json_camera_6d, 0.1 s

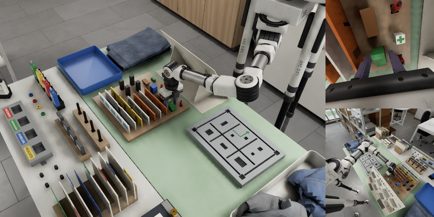R 41 -20 1561, 0 70 72, 80 -43 42, 45. Base. Camera 1138, 0 -70 -71
{"arm": {"position": [0.041, -0.020, 1.561], "rotation": [-0.598, -0.575, 0.558, 0.802, -0.426, 0.419], "gripper": 0.045}, "base": [0.000, 0.000, 0.000]}

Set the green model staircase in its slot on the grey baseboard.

{"arm": {"position": [0.041, -0.021, 1.561], "rotation": [-0.597, -0.575, 0.558, 0.802, -0.426, 0.419], "gripper": 0.005}, "base": [0.000, 0.000, 0.000]}
